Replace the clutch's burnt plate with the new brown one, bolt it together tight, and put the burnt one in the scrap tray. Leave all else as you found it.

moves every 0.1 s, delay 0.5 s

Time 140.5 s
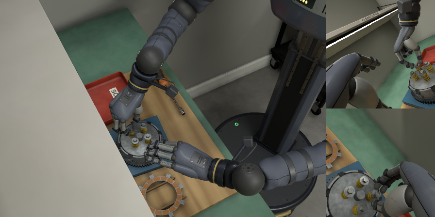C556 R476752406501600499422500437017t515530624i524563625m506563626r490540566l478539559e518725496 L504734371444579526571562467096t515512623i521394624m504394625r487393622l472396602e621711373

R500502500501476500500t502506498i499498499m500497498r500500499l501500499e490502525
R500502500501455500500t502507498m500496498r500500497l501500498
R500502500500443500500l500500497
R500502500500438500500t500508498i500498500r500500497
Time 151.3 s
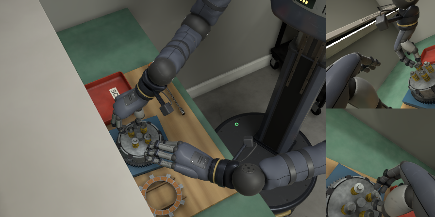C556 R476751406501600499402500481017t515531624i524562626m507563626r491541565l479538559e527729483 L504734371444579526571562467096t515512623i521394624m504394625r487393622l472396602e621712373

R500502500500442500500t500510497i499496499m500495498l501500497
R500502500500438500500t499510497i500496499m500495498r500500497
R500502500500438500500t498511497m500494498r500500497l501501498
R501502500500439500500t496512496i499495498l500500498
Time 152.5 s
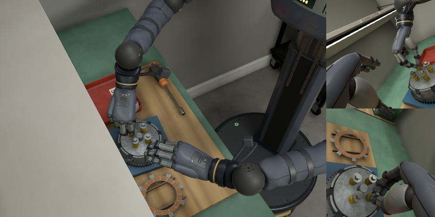C556 R476752406500600501491501400003t522538624i524555625m506556626r490540559l479540554e504714503 L504734371444579526571562467096t515512623i521394624m504394625r487393622l472396602e621711373

R497501501500465500500t488505499
R497500501500481500500t488503500i500498500m500497499
R497500501500492500500i500499500
Rt487500500m500498499r500500501
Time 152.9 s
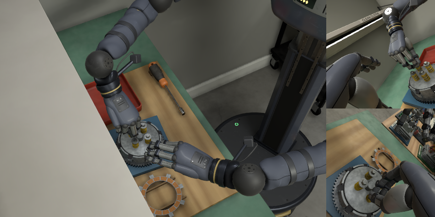C556 R477752406500600501567501426000t527539623i523553625m505555625r490542557l478541552e495703489 L504734371444578526571562467096t515512623i521394624m504394625r487393622l472396602e621711373

Rt487499500i500500499l500500501
R500500500500500500500t488500500m500498499r500499503l501499502
R500501500i500498500m500496499l501499503
Rr500499503
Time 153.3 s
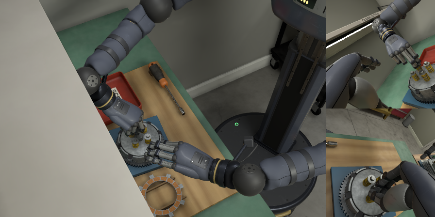C556 R477752406501600500595500470000t529543623i523553625m506555625r490542556l478541551e495697474 L504734371444578526571562467096t515512623i521394624m504394625r487393622l472396602e621711373

hold
R499501500500499500500t492502499
R499501500500490501500t492501499i500501500m501499499r500500501l500500501
R498501500499478501500t491496500i500506500m501503499r500500502l500500502
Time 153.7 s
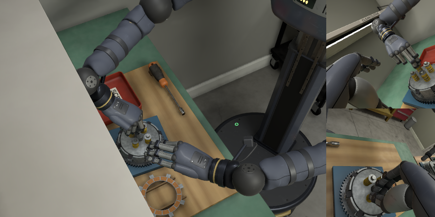C556 R477752406501600501596499471001t524539624i524554624m506557625r490542558l478541552e495697473 L504734371444579526571562467096t515512623i521394624m504394625r487393622l472396602e621711373

R498499500500473500500t492493500i500510500m501507499r500501503
R498497500500476500500t491491501i501509500m500507500r500501503l500500502
R500494499500491500500t494492500i500507500m500505500r500500502l500500502
R500493500500511500500t498497500i500503500m500502500
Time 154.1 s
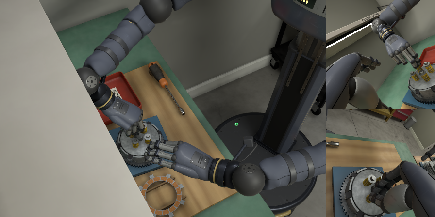C556 R477752406501600501596499471001t524538624i524553625m506556626r490541561l479540555e495697473 L504734371444578526571562467096t515512623i521394624m504394625r487393622l472396602e621711373

R500495501500532500500t500499500i500501500r500499501
R500498502500547500500t501501500m500499500r500499501l501499501
R500499501500554500500
R500499500499555500500r500499501e501522559
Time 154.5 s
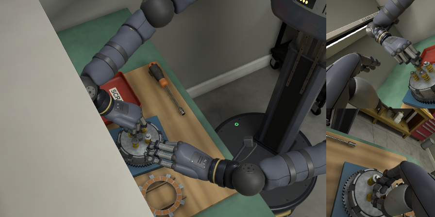C556 R476751406500600500600500503015t516532624i524562625m506562625r490542563l478540557e496691463 L504734371444579526571562467096t515512623i521394624m504394625r487393622l472396602e621711373

R500499500499556500500r500500501l500500501
R501499500499556500500
R502499499499555500500e515519538
R502500499499553500500e526530521
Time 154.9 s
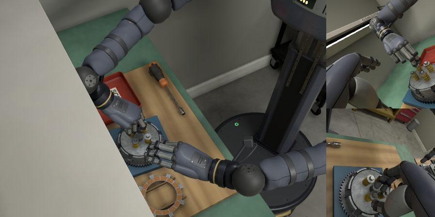C556 R476749406500600501594500465020t514529624i524564625m506564625r490541565l478540558e494697475 L504734371444579526571562467096t515512623i521394624m504394625r487393622l472396602e621711373

R501500499499553500500e531533509
R500500500500555500500
R500500500500556500500
R500500499500556501500
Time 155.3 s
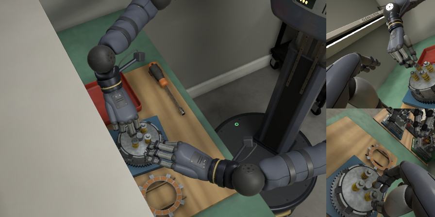C556 R476749406500600501539501408019t515530624i524564625m506564625r490540566l478539560e496705498 L504734371444579526571562467096t515512623i521394624m504394625r487393622l472396602e621711373

R500500499501556501500
R500500499501556500500
R501500499501555500500
R501501499501554500500e521502449
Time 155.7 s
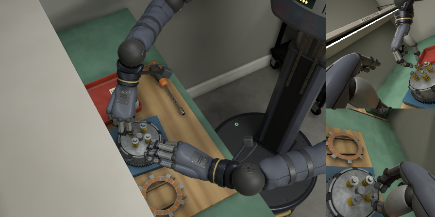C556 R476749406501600500463500407019t515530624i524564625m506564625r490540566l478539560e507717503 L504734371444579526571562467096t515512623i521394624m504394625r487393622l472396602e621711373

R501504499501541501500
R501509500502523501500t500501500i500499500m500499500e506497479
R501509501502510500500t500505500i500496500m500495500
hold
